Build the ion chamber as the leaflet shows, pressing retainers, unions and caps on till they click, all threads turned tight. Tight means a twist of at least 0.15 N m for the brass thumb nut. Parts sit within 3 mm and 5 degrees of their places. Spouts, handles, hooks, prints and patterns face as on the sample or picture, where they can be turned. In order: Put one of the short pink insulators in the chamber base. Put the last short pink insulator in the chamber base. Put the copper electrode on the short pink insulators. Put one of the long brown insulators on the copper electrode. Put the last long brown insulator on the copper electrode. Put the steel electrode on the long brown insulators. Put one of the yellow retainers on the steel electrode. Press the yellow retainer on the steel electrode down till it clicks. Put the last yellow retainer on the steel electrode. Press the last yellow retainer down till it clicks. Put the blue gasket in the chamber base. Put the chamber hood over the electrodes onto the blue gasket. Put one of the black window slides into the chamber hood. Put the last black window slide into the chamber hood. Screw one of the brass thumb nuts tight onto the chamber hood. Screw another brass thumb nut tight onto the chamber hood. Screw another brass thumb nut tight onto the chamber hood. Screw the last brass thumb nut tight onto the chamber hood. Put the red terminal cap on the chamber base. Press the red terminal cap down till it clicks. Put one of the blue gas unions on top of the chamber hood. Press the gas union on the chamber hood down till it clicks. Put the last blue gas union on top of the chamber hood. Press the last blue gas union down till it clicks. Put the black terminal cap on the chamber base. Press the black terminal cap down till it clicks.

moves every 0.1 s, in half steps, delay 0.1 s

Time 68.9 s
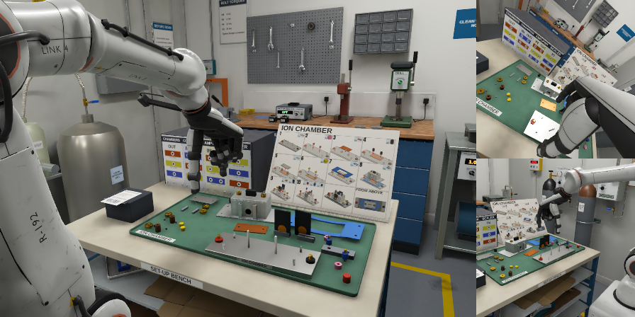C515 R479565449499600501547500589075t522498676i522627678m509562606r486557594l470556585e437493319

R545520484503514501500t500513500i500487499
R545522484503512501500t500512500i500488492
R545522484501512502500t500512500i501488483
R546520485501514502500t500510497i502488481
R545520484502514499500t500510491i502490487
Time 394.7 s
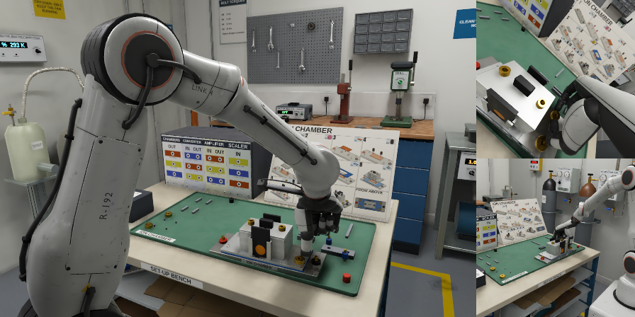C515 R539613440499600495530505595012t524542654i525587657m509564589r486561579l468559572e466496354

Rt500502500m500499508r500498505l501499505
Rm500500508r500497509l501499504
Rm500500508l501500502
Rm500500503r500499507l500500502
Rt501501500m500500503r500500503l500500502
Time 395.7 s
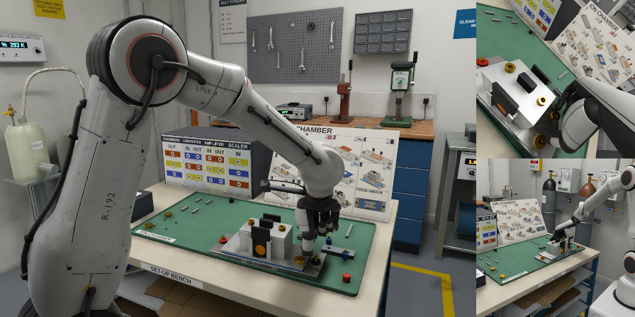C515 R539613440500600494518506598011t525544655i525590657m509562603r486557592l469558581e467496354

R505498513501470502500
R475500508501484502500t498504499l500499501
R463500494500494500500
R475500480t501507499
R506500478t501506499
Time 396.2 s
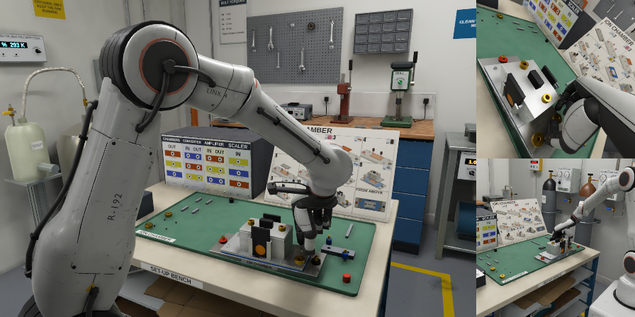C515 R536612440501600495500505600011t524543655i525590657m509561604r486557593l469556583e470498356

R538500487501500502500t500501500l501500501
R541500505t500498500m500500501r500500501
R519500520
R487498521
R459498510
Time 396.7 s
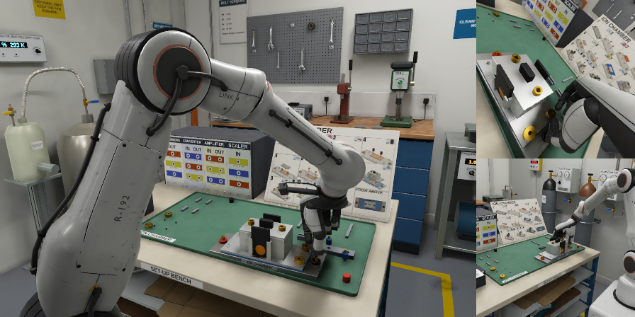C515 R542613441500600495500505600011t523544655i525590657m509561604r486557593l470556584e473499357

R456498494
R472498479t505504499
R506500478t504505499
R538498487t501501500m499501501
R541500505l500500501
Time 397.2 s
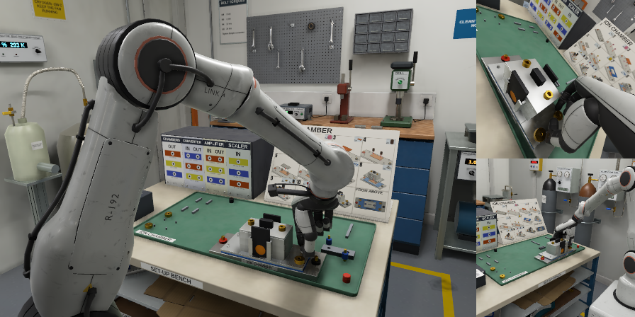C515 R537612438500600495500505600010t525545654i524590657m509561604r486557593l470556584e469497355

R521500519m500500501
R487500521
R459498510
R456498494
R472500479
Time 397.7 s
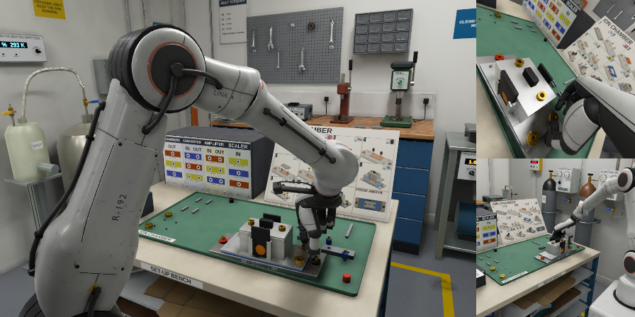C515 R538612441500600495500505600015t521540656i525590657m509561605r486557594l470556585e472499357

R506500478t503504499
R538498487t500501500
R532500500500492500500
R501500508500480500500t499499500
R482500509500472500500
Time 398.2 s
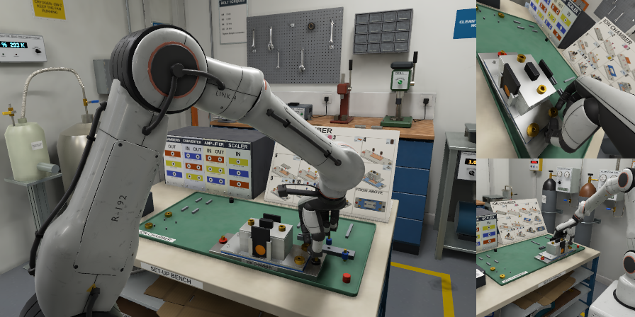C515 R541613439500600495496505600010t524545655i525590657m509561605r486557594l470556585e472499356

R487498505500470500500
R496500502500470500500
R500500500500470500500
R500502500500478500500
R499502498501490502500t500501500
